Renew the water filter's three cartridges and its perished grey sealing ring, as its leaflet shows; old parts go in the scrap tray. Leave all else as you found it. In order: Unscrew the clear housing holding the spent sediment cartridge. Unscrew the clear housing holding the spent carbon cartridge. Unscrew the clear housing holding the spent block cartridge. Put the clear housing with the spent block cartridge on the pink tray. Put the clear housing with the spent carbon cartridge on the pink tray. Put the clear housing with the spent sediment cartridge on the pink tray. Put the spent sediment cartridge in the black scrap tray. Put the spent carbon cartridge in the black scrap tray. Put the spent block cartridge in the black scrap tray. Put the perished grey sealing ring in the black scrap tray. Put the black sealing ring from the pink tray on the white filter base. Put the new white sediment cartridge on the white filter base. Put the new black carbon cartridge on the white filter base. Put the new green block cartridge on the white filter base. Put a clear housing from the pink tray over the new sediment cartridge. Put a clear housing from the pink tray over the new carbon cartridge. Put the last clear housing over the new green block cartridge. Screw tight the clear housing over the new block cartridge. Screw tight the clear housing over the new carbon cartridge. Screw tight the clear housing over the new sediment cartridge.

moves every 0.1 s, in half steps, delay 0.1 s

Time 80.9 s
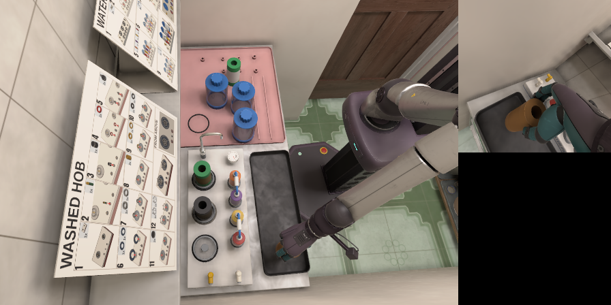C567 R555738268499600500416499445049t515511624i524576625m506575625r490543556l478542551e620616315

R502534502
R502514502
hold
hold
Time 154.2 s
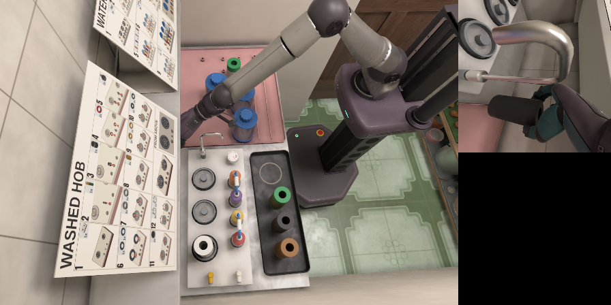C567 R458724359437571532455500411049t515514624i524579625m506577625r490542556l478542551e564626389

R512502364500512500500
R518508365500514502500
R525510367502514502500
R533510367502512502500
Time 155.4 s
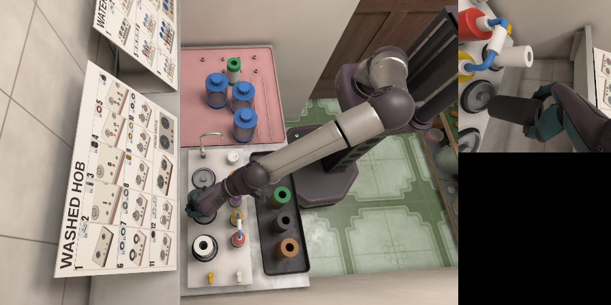C567 R481721302438571534452500412049t516514624i524579625m506577625r490542556l478542551e594637338

R520536491500496500500
hold
hold
R504500502
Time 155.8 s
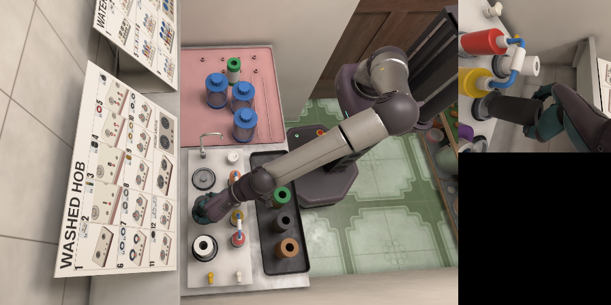C567 R485725299437570533454500411049t516514624i524579625m506577625r490542556l478542551e597638336

hold
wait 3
R502496504
R500496506
hold
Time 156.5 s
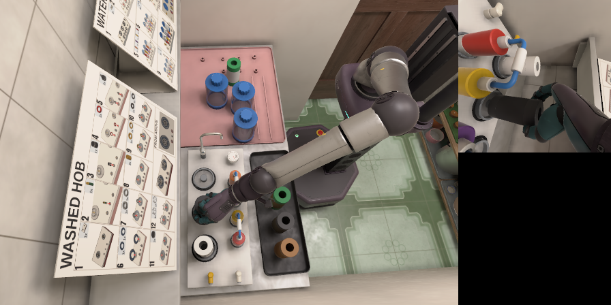C567 R485726299437570533454500411049t516514624i524579625m506577625r490542556l478542551e597638335

hold
Rt501530493m500487497r500501500
hold
hold
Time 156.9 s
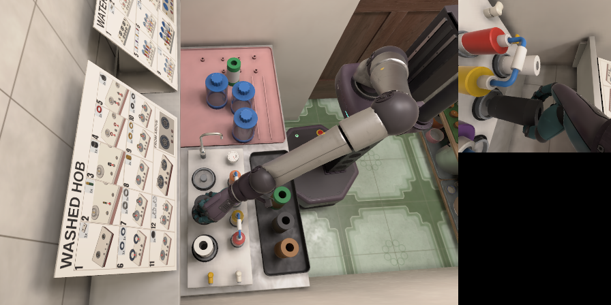C567 R485726300437571533454500411049t515514624i524580625m506577625r490543556l478542551e597638336

R500496506498500496500
R496494506494500492500
R492492508494500490500
R492492508494500492500
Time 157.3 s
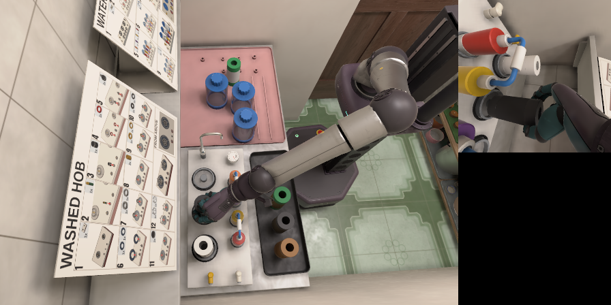C567 R484726300438572532454501411049t515515624i525580626m507578625r490543556l478542551e595637337

R496494504496498494500
hold
hold
R502496504
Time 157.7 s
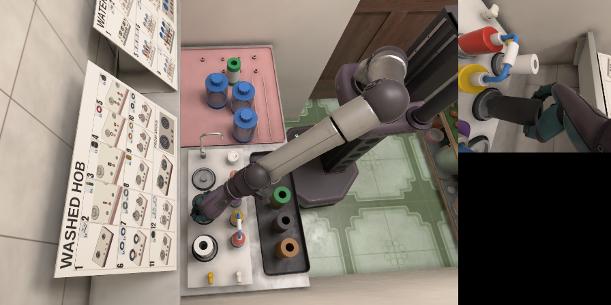C567 R483725300441575530455500411049t515515624i525580626m507578625r490543556l478542551e591634342

hold
hold
R502500502
R504502500
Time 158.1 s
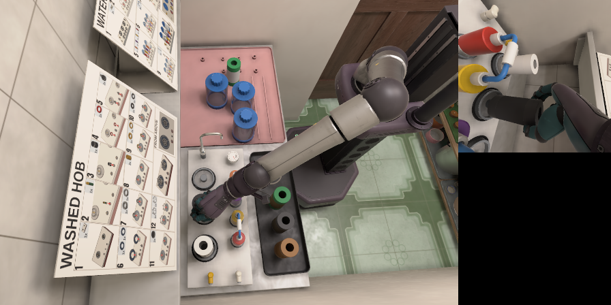C567 R483725301441575530455500411049t515515624i525580626m507578625r490543556l478542551e590634342

R504506500
R504508500
R502510502
R502512502
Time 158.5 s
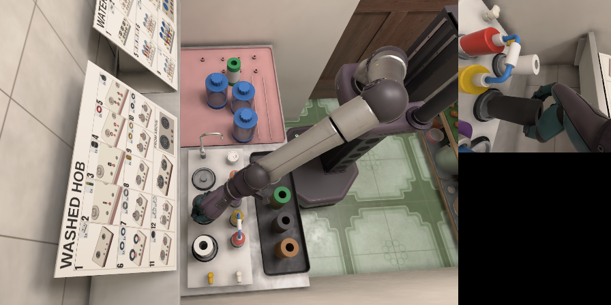C567 R484727300442575530455500411049t515515624i525580626m507578625r490543556l478542551e590635341

R502512502t503529493i497484497m499486496
R502512504
R502510504
R502510504
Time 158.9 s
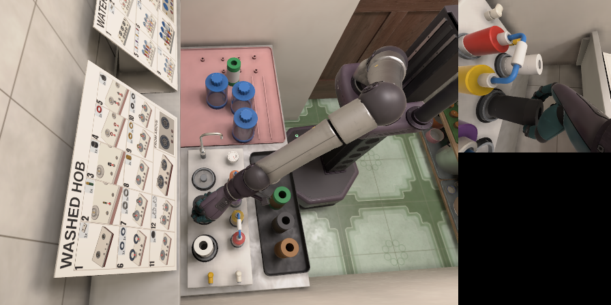C567 R483729300441575530455500411049t516515624i524580625m506577625r490543556l478542551e590636341

R502510502
R502512502
R502510500
R502510502
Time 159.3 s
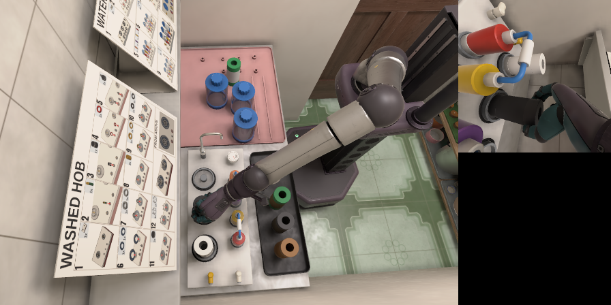C567 R483732301442576530455500411049t516515624i523580625m506577625r490543556l478542551e589638340

R502508502t500529493
hold
hold
hold
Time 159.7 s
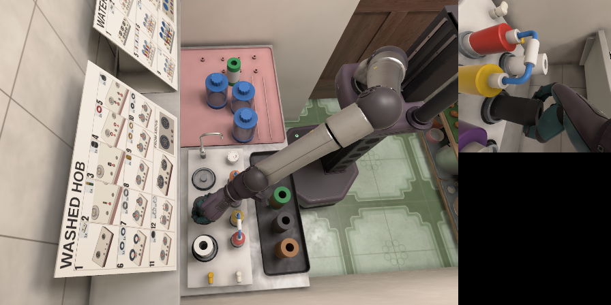C567 R484733300441575530455500411049t515515624i523580625m506577625r490543556l478542551e589639339

Rt501522496i499488499m501489498
R504496500t500508500i500496500m500496500
R518480495t500499500i500501500m500501500
R535462485t500497500i500503500m500503500
R555438480t500496500i500505500m500505500
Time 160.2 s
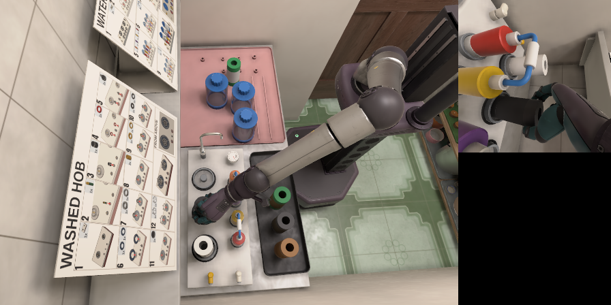C567 R485732300442576530455500411052t515512624i523581626m506579626r490543556l478542551e590639339

R567426483498502500500t500484499i500517499m500517499r500498503l500498504
R567430519496508494500t500483499i500512500m500518499r500497504l500499503
R557442562494512490500t500490500i500507500m501511500r500498506l501498506
R548458602493516486500t500499500m501502500r500500504l501500503
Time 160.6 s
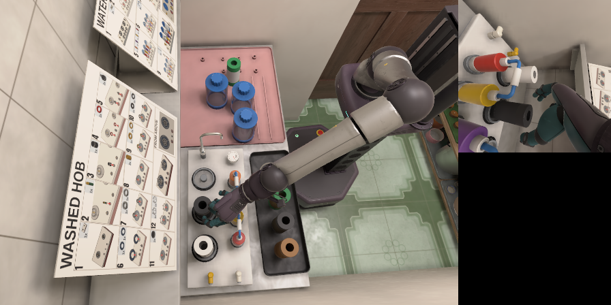C567 R496720301444577530452499412085t515496624i523595625m506597625r490540560l478540554e602627341

R541470620493516486500m500497500r500500503l500500503
R541478628493518486500m500498500r500500502l500500502
R539482630491518486500t500501500r500500502
R543484630491518486500r500500502
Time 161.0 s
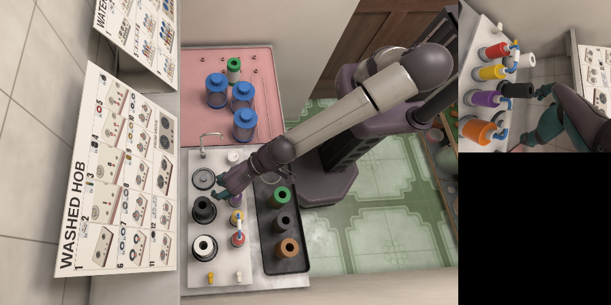C567 R503716319452582531445499417081t515499624i523595626m506595625r490540564l478540558e604617351

R545484630489518486500r500500502l501500501
R547486628489518486500
R547488628489518486500
R541492630489518488500l500499501
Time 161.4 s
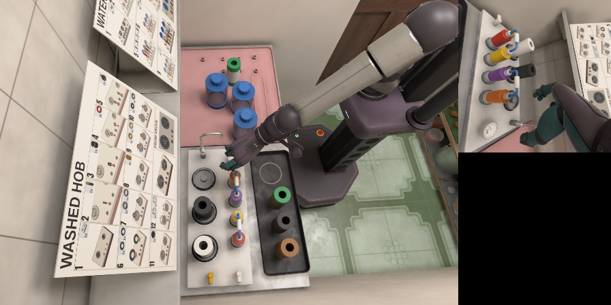C567 R510714341463588530436499423081t515499624i523595626m506594625r490540566l479540559e604606367

R535494632491520488500
R525498633490520490500
R515500631490520490500
R507502626488520490500
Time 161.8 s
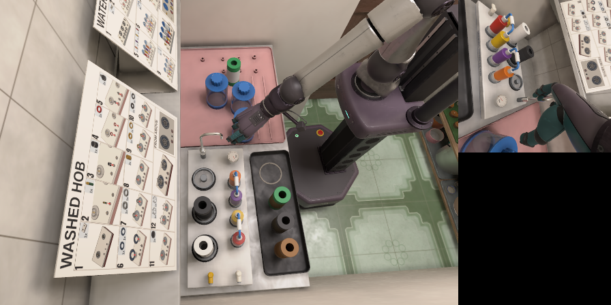C567 R516713366473592527427499432081t515499624i523595626m506594625r490540566l478539560e604598389

R501504622488520490500
R497506618488520492500
R493508618490520492500
R493512618490520492500
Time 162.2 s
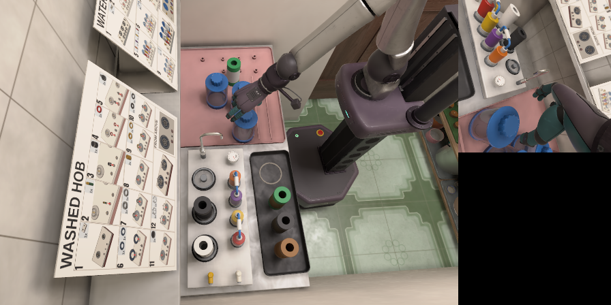C567 R516715383480595524420499440081t515499624i523595626m506594625r490540566l478539560e602597403

R491514622488522492500
R489516628486522491500
R489516634484524491500
R486516638484524493500
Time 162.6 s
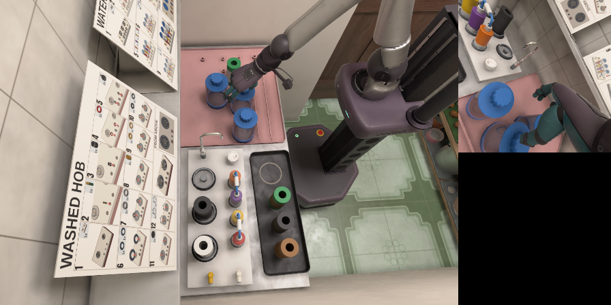C567 R514718406489598519413500452081t515499624i523595626m506594625r490540566l478539560e599601426

R488514640484524493500
R488512640484524493500
R490510640482524493500
R490512638482524493500
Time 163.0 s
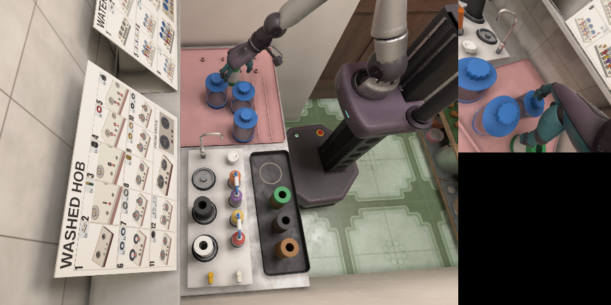C567 R512720426495599511407500463081t515499624i523595626m506594625r490540566l478539560e601606441

R492520634482522493500
R493532622484520495500
R496546586488514498500
R498554550
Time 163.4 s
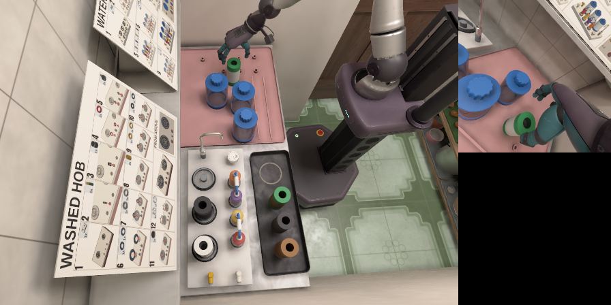C567 R511725450500600500403500476081t515499624i523595626m506594625r490540566l478539560e605617461

R501540518498504500500
R502522504
hold
hold
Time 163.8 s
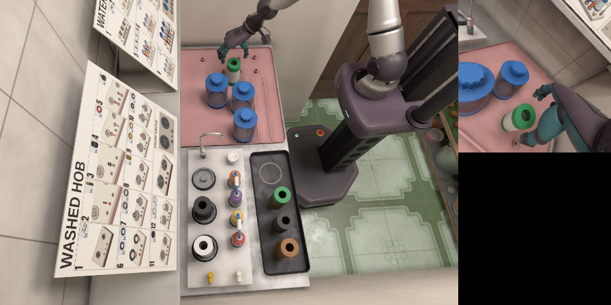C567 R510731452500600499403500477081t515499624i523595626m506594625r490540566l478539560e603621464

R502498498
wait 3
R502498496
hold
hold
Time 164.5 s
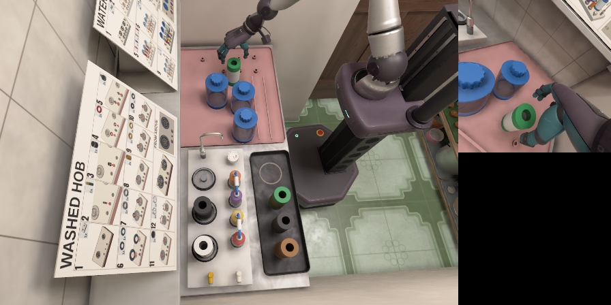C567 R510731452500600500403500478081t515499624i523595626m506594625r490540566l478539560e603621464

hold
hold
R504518498t500506500i500496500m500495500
R504536498
R504550498t500506500i500496500m500495500
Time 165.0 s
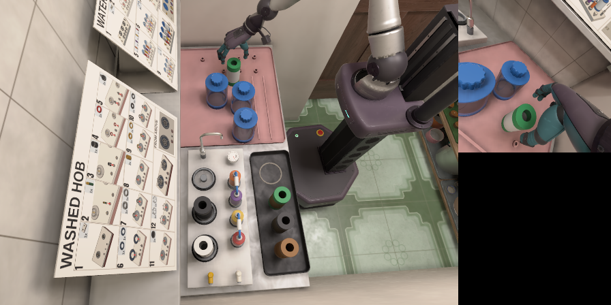C567 R511732452500600500403500478076t515502624i523593626m506592625r490540566l478539560e602622464

R504548500t500506500i500496500m500495500
R504540500t500506500i500496500m500495500
R504528500t500505500i500496500m500495500
R502516498502500500500t500505500i500496500m500495500
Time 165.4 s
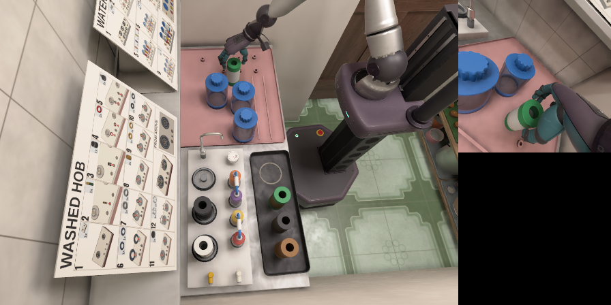C567 R511740452500600499403500478063t515509624i523588626m506586625r490540566l478539560e599627467

R502508498t500505500i500496500m500495500
R502504498i500496500m500495500
Rt500499500i500496500m500495500
Rt500499500i500495500m500499500
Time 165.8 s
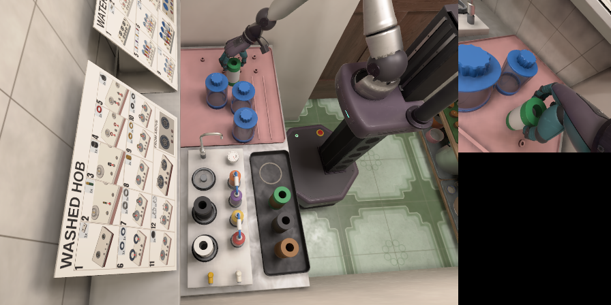C567 R511742452500600500403500478055t515513624i523583626m506581625r490540566l478539560e598627467

Ri500495500
Ri500495500m500501500
R502496498t501506500i500498500m500496499
R502474498t501518498i500494499m500491498r500500498l501501498
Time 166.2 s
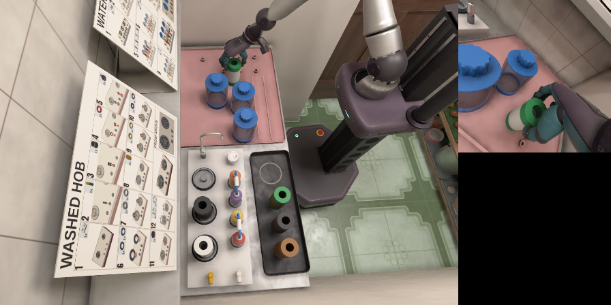C567 R511742452500600500403500478053t515511624i523579626m506580625r490540566l478539560e598627467

R502446498t502529495i499488498m500486497r500500497
R502408490t502530494i499486497m500486496l501500497
R505382478t502530493i499484497m500485496r500500497l501500497
R504368460m500485496r500500497
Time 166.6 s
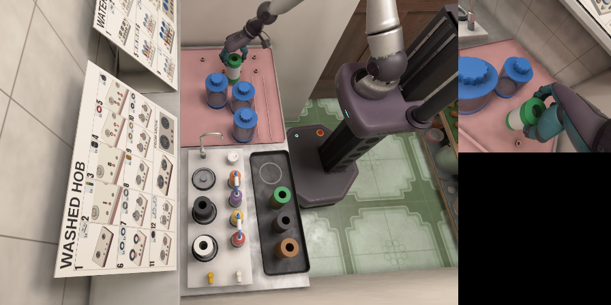C567 R511732451500600500403500478050t515514624i524579625m506578625r490540563l479539557e601623464

R504368446500498500500l500500498
R503376432r500500497l500500498
R503384422
R504396408r500501497l500501498
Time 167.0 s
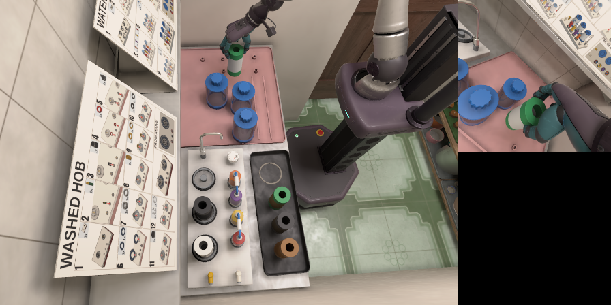C567 R511711442500600500403500477049t515514624i525579625m507578625r490540560l479540554e609610453

R504412394
R507432380
R507452370r500501498l500501498
R510470364
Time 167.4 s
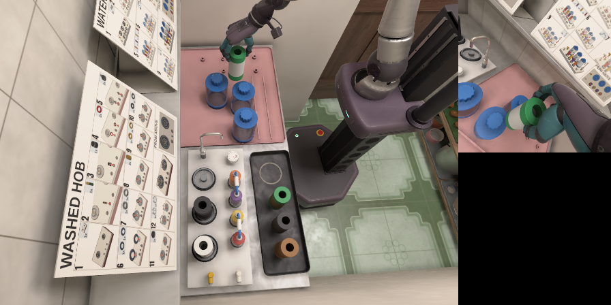C567 R512696421500600501403500477049t515514624i525579625m507578625r490541557l478541552e614599433

R512484362
R516496363t503529493r499501499
R518504363
R520510363
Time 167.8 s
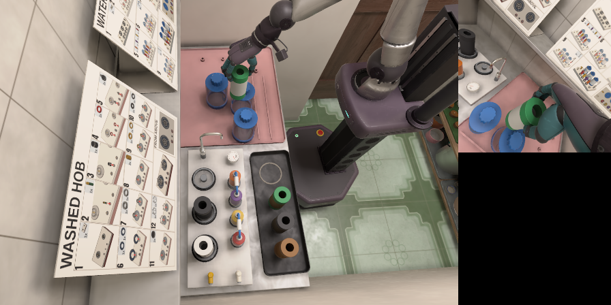C567 R513694400500600500403500477049t515514624i525579625m507578625r490542556l478541551e614596423

R518514363
R514516362
R510516362
R500516362
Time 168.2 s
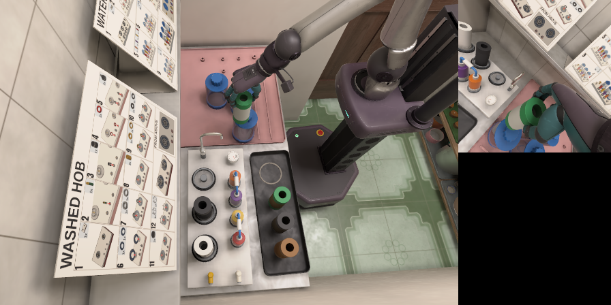C567 R516697377500600500403500477049t515514624i525579625m507578625r490542556l478541551e611595412

R488516363
R467520371
R449524380498502500500
R426532395
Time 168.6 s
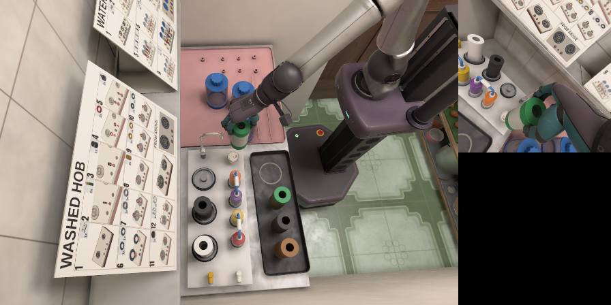C567 R511701351500600500403500477049t515514624i525579625m507578625r490542556l478541551e599598399

R412540410
R401550428e394568450
R396560442500500502500e396578454
R400570454e402584458
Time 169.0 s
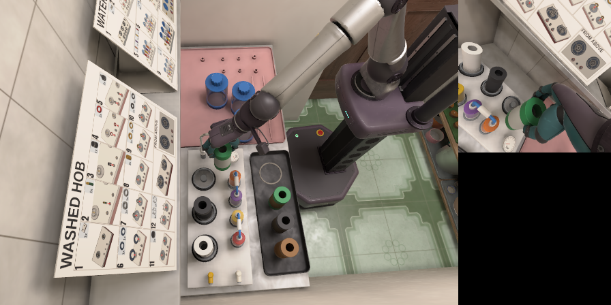C567 R495709337501600500403501478049t515514624i525579625m507578625r490542556l478541551e581609390

R411578464e414584458
R441578478e437570465
R470568491
R492542500
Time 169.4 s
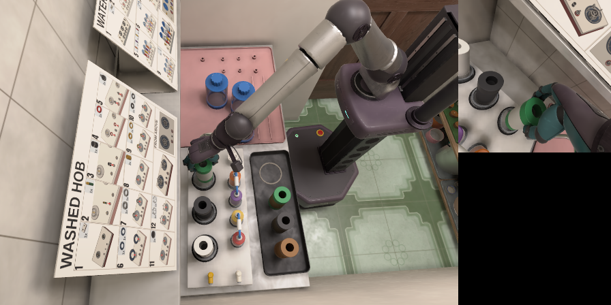C567 R483723331501600500403501478049t515514624i525579625m507578625r490542556l478541551e569622383

R500518504
hold
hold
hold
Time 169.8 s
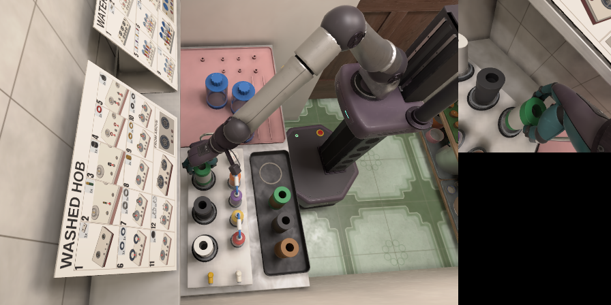C567 R482726331500600500403500478049t515514624i525579625m507578625r490542556l478541551e568623382

R502498502
hold
hold
R502498506
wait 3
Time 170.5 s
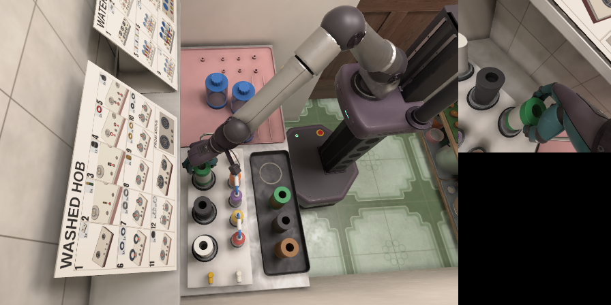C567 R482726332500600500403500478049t515514624i525579625m507578625r490542556l478541551e568623382

hold
R502498502t504530493i497484497r500501500
R502500504
R502504504
R502508504
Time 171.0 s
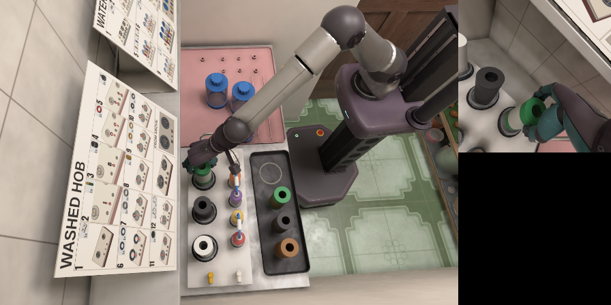C567 R482726332500600500403500478049t517514624i524579625m506578625r490543556l478541551e568623382

R502510502
R502512502t501530493
R502512502
R502512502
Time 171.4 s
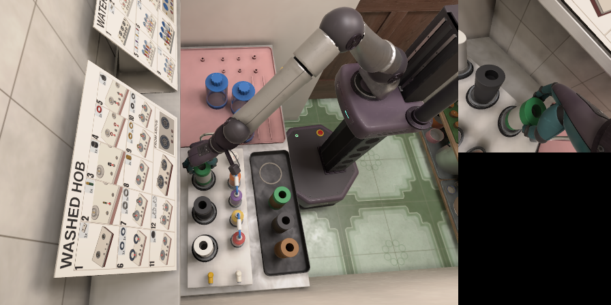C567 R482728332500600500403500478049t517514624i524579625m506578625r490543556l478541551e568624381

R502510502
R502510502
R502510502
R502512502t500530494m500486497
